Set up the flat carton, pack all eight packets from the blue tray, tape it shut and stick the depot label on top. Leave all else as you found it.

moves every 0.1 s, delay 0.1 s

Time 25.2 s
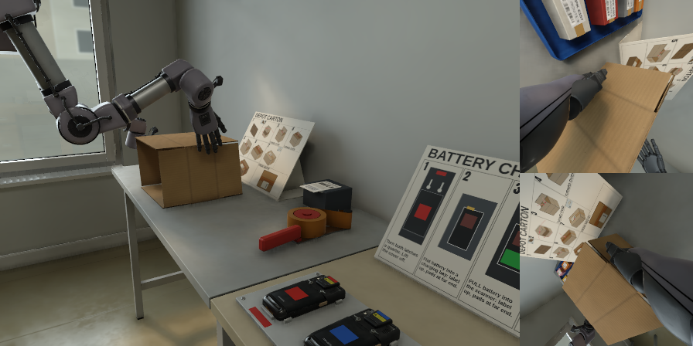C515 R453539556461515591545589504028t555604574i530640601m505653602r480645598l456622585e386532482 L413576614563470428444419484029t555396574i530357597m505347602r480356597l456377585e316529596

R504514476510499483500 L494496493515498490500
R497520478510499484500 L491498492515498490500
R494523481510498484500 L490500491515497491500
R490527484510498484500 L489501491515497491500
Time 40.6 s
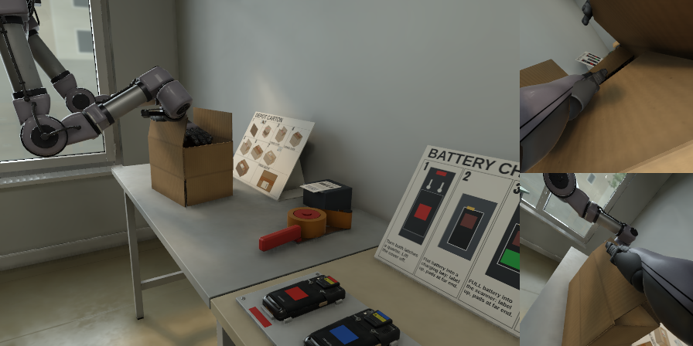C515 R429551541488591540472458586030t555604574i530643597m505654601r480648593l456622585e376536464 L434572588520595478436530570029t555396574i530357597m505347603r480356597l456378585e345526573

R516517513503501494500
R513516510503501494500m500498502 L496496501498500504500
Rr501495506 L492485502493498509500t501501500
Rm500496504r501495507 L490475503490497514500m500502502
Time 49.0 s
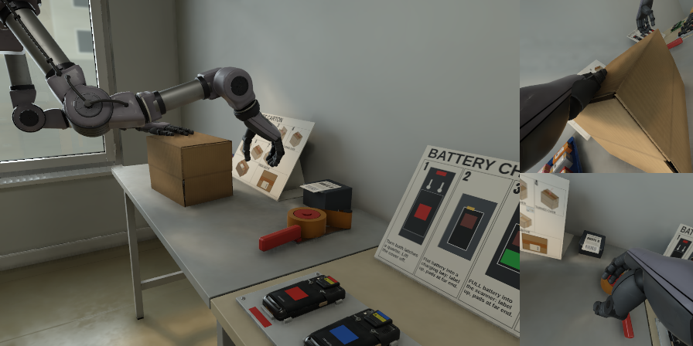C515 R502556491482596523597513522045t515517624i523577625m505577625r486578622l465578609e409521451 L415571596545589492412545516030t555396574i530357597m505346601r480355597l456378585e308537557

R515518453494529503500 Lm500501501
R511519451494529503500
R508519449494529503500
R505520447493529502500 Lt501501501
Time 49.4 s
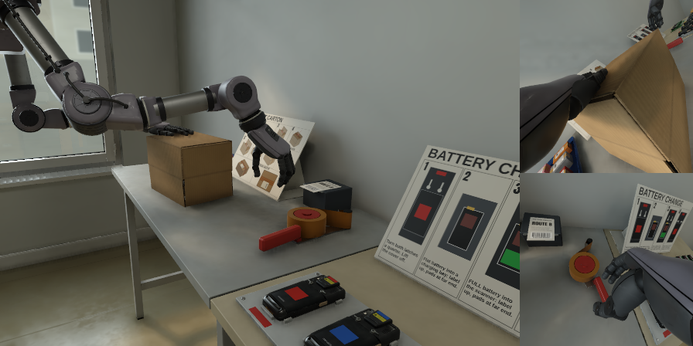C515 R508563472486596523596519481046t515516624i523577625m505577625r486578622l465578609e410520448 L415571596545589492412545516030t556396574i530357597m505346601r480355597l456378585e308537557

R501521445492529501500 Lm500501500
R498520444491529500500 Li499504505
R494520444491529500500 Lm500501501
R491519445491529499500 Lm500502502
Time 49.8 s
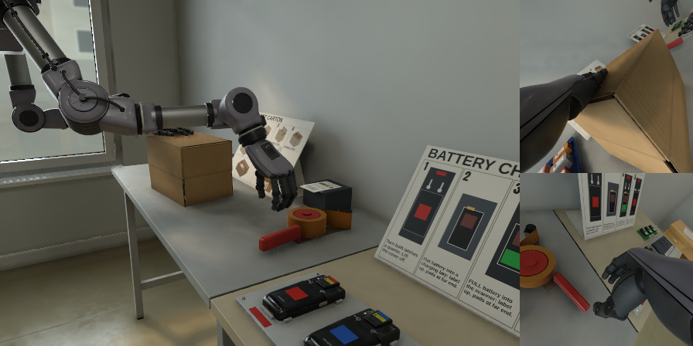C515 R509571450493598517580516443046t515516624i523577625m505577625r486578622l465578609e410519444 L415571596545589492412545516030t556396575i530357597m505346601r480355597l456378585e308537557

R488518445490528499500 Li499504504m500500501
R486516449490525498500 Lt501500500i499503504m500501502
R485514456491521498500 Lm500502502
R487510469493515499500 Li499504504m500502502
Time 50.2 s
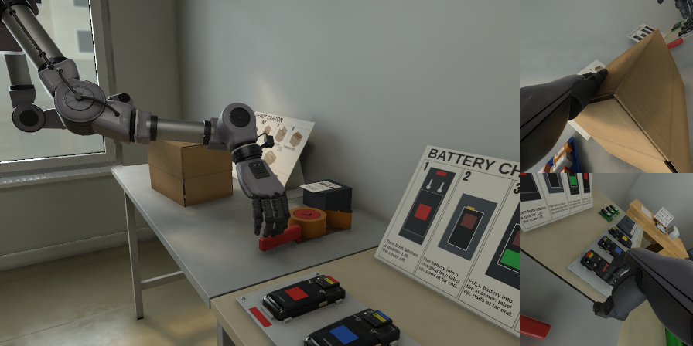C515 R505577429500600507554506416046t515516624i523577625m505577625r486578622l465578609e410518442 L415571596545589492412545516030t556396575i530356597m505346601r480355597l456378585e308537557

R493504485 Li499507507r500503503
R498501496498502500500
Lt501501499i499504504
R499501500
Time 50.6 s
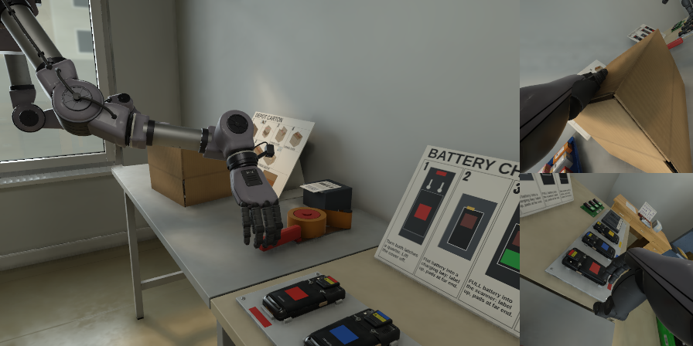C515 R503579423501600502545501411046t515516624i523577625m505577625r486578622l465578609e409518441 L415571596545589492412546516029t556396575i530357597m505346601r480356598l456378585e308537557

R499500500500500500500 Lm500502502
Lt501501500
L498507498t502501500 B500499502
R499501499 L499507498501501502500 B500497504
L501507498t501500500m500502503 B499496507
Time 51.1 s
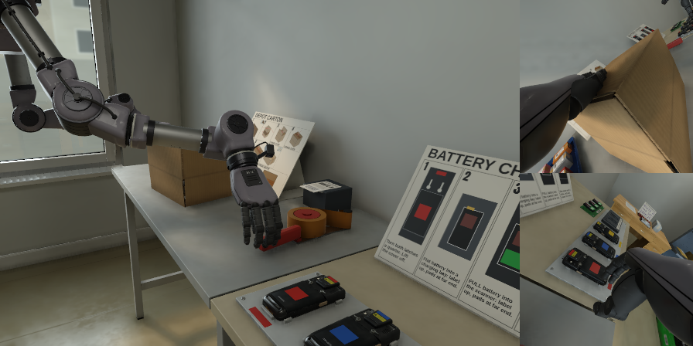C515 R503579423501600502546501411046t515516624i523577625m505577625r486578622l465578609e409518441 L415571596545589492412545516030t554396574i530357597m505347601r480356598l456378585e308537557

L502507498500502502500t502500500 B498495509
L503507498500502502500t501500501r500502502 B498494511
L504507498501503502500 B498492513
L505507498501503502500t500500501m500502502 B497492515
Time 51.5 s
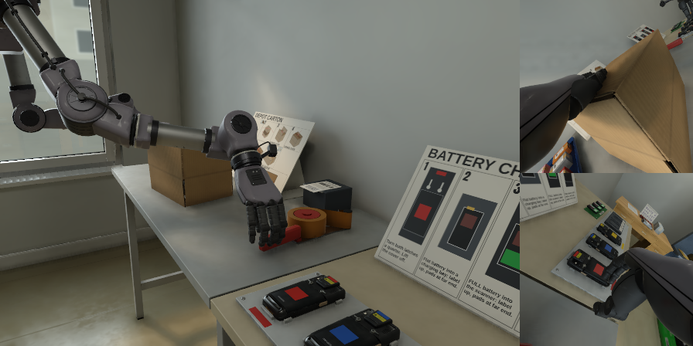C515 R506579425501600502548501412046t515516624i523577625m505577625r486578622l465578609e411518441 L415571596545589492413546516030t556396574i530357597m505346602r480355597l456378585e309537556

L506507498501504503500 B496491517
L506507498500504503500r500502503 B496490518
L507507498500505502500 B497488520
L508507498501505502500 B497488522
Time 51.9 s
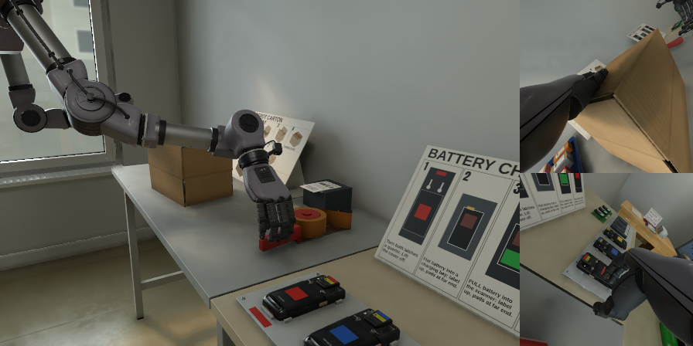C515 R510579430501600502552501414046t515516624i523577625m505577625r486578622l465578609e415518441 L415571596545589492412545516030t557396574i530357597m505346601r480355597l456378585e312537553

L509507498501505502500m500503503 B496487523
L509507498501505502500r500501502 B495487523
L509507498500506502500r500502502 B495486524
L509507498500506502500r501503503 B496486525
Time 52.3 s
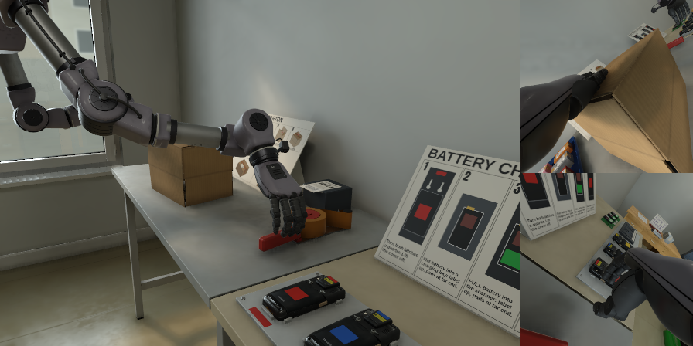C515 R516579437501600502557501418046t515516624i523577625m505577625r486578622l465578609e421518442 L415571596545589493412546516030t556396574i530357597m505347602r480355598l456378585e315536550

L510507498500506503500r501506506 B496485526
L510507498500506503500r500501501 B496486526
L510507498500506503500m500503503 B495486526
L509508498500506503500r500501500 B495486525
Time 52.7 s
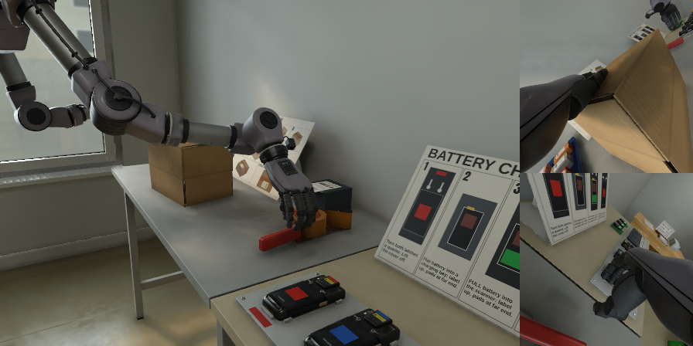C515 R523579445501600502563501422046t515516624i523577625m505577625r486578622l465578609e427518444 L415571597545589492413546516029t556396574i530357597m505347602r480356599l456378585e318535548

L508508498500505503500m500502503r500501500 B495486524
L508508498500505503500m500503504r500501499 B496486524
L508508498500505503500m500502503r500501499 B496487523
L507508498500505503500i499503504r500501499 B496488522
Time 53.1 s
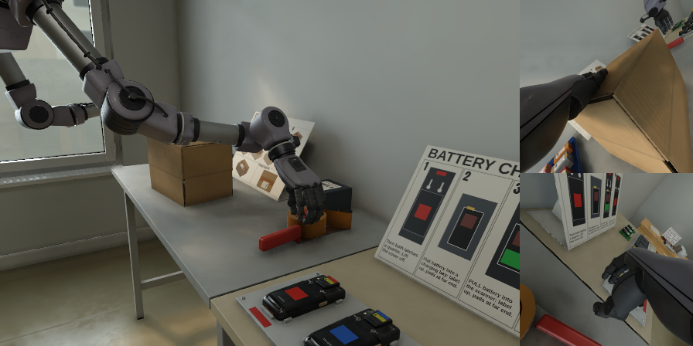C515 R528579453500600502568501427046t515516624i523577625m505577625r486578622l465578609e432518445 L415571597545589492413546516029t556396575i530357597m505347602r480356599l456378585e321533545

L506508498500504503500t499500500r500501499 B496489521
L506507498500504503500i499503504m500502502r500500498 B497489519
L505507498500504502500i499502503m500501502r500500497 B497490518
L504507499500503502500i499504504r500499496 B497491516
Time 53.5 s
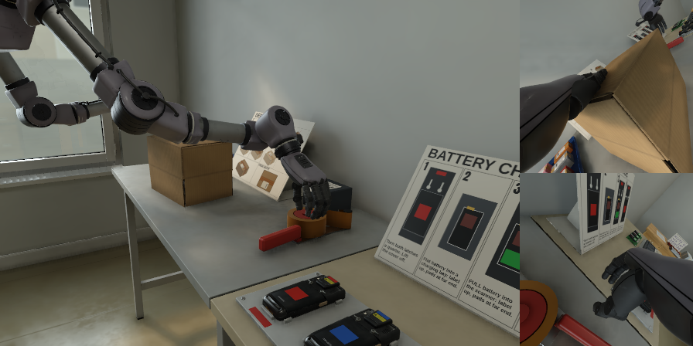C515 R532579461500600502572501431046t515516624i523577625m505577625r486578622l465578609e437518447 L415571597545589492412545516029t555396574i530357597m505346602r480356598l456378585e324531543

L503507499500503503500t499500500i499505505r500501498 B497492514
L502507499m500503503r500499497 B498493511
L502507499500502502500t501500500i499503503m500504504r500501502 B498495509
Lt502500500r500500502 B499496507
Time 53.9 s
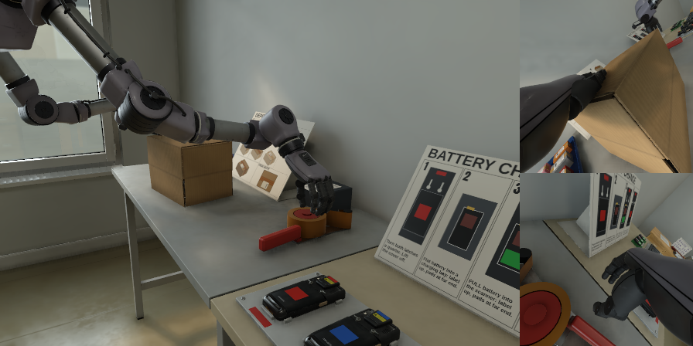C515 R535579466500600502575501434046t515516624i523577625m505577625r486578622l465578609e440518448 L414571597544589492412545516030t554396574i530356597m505346601r480355595l456378585e327530542

L499507499501501502500m500502502r500502504 B499497506
Li499504504m500503503r500502504l500500499
Lt501500500r500501502
Li499504505l500501500
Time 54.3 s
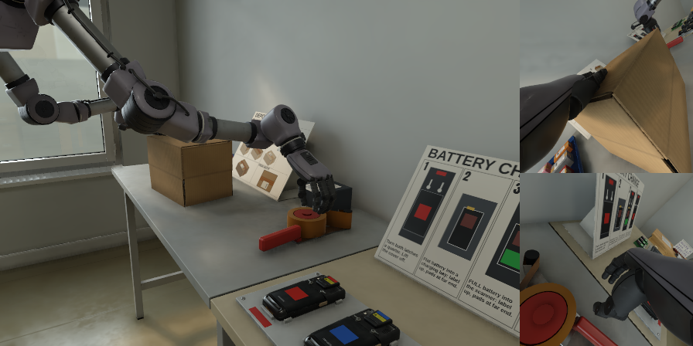C515 R536579468500600502576501435046t515516624i523577625m505577625r486578622l465578609e442518449 L414571597544589493412545516030t556396574i530356596m505346601r480355597l456378585e327529541

Lt502501500m500504504l500500501
Lt499500501
Lt500501501i499505505
L497507499m500504505
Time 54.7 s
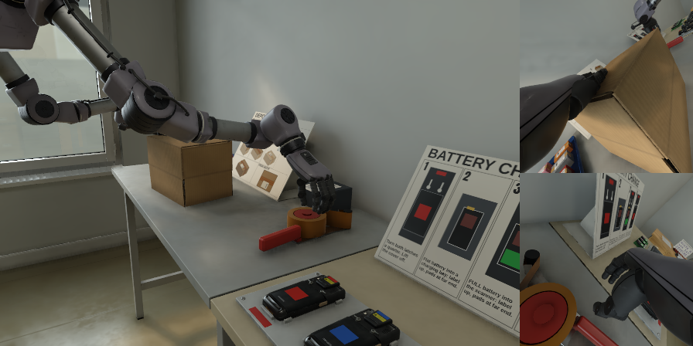C515 R536579468500600502576501435046t515516624i523577625m505577625r486578622l465578609e442518449 L414571597545589492412545516030t556396574i530356596m505346601r480355597l456377585e327529541

Lm500505505l500499499
L497507499r500502502
L497507499500500502500t500499500m500504504
Li499504505m500505505
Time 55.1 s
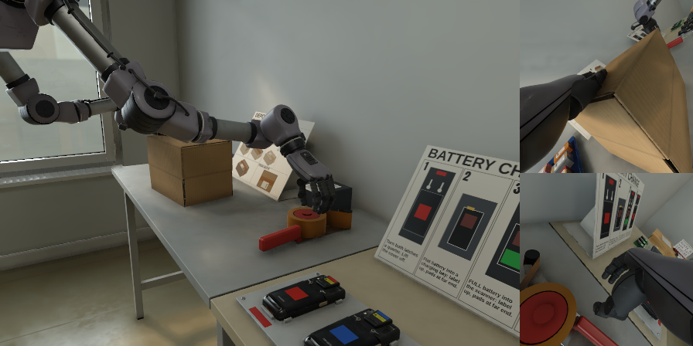C515 R536579468500600502576501435046t515516624i523577625m505577625r486578622l465578609e442518449 L414571597545589492412545516029t555396575i530357597m505347602r480355597l455377584e327529541

R497502500500501500500 L499500499500500500500t500500499m500505506l500500499
R485515505499506500500 Lt501500500
R470530511499512500500 L499502500t501500500r500500501
R466539513499513501500 Lm500502502r500499499l500499499
